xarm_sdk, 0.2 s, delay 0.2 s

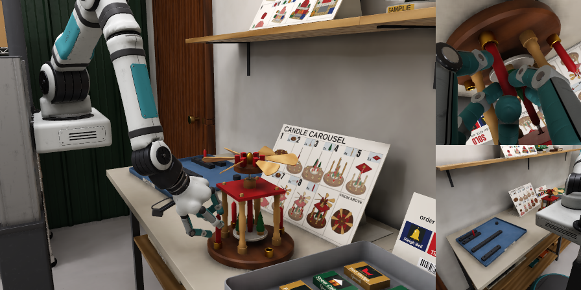R 362 -393 100, 65 11 -75, 74 14 66, 43, tips 0 -39 147, 12 -3 146, 17 23 147, 13 -17 93, -14 -3 146. Base. Camera -14 -1262 506, 39 89 -22, 91 -41 -2
arm.set_servo_cartesian([362.2, -393.5, 99.8, 138.4, 0.6, 100.0])
arm.set_gripper_position(231)
arm.move_thumb(0.0, -38.8, 146.8)
arm.move_index(12.2, -3.0, 145.5)
arm.move_middle(16.5, 22.9, 146.7)
arm.move_ring(12.5, -17.2, 93.2)
arm.move_little(-13.5, -3.5, 146.0)
base.move(0.0, 0.0, 0.0)

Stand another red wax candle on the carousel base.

arm.set_servo_cartesian([360.9, -393.2, 87.5, 138.4, 0.6, 100.0])
arm.set_gripper_position(232)
arm.move_thumb(0.0, -38.9, 147.0)
arm.move_index(6.3, -2.8, 142.5)
arm.move_middle(16.4, 23.1, 147.0)
arm.move_ring(11.9, -17.4, 93.5)
arm.move_little(-8.6, -2.8, 143.9)
base.move(0.0, 0.1, 0.0)
